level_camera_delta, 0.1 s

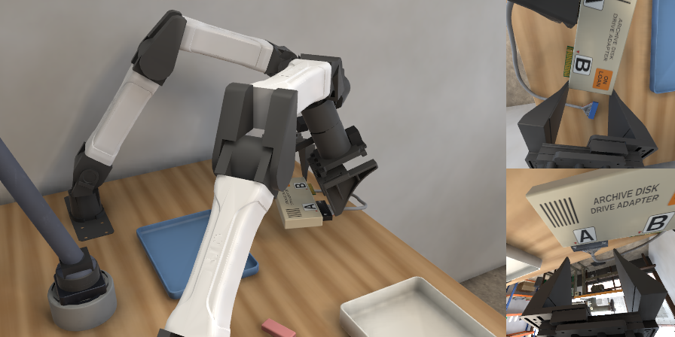R 135 492 851, 40 92 4, -14 2 99, 75. L 62 506 965, 5 94 -33, -99 1 -13, 69. Camera 1379, -1 45 89, 100 2 0

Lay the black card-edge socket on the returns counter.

R497502500502500499500 L500500500500500500490
